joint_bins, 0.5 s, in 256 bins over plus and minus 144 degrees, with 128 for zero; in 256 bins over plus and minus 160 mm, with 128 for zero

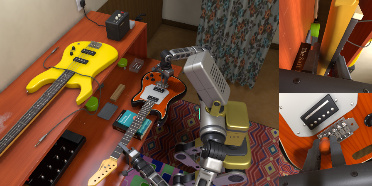R joints 27 88 -14 123 -82 100 166, 323 -370 106, 2 5 -100, 75 -67 -2, 17. L joints 17 51 -34 114 -136 6 94, 518 145 85, 78 -63 -1, -3 -5 100, 22. Torso joints 222. Base. Camera 263 916 1368, 12 -67 -73, -99 -15 -3

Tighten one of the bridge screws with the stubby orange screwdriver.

128 127 129 128 128 129 89 1 128 128 128 128 128 128 128 0 128 128 128 128
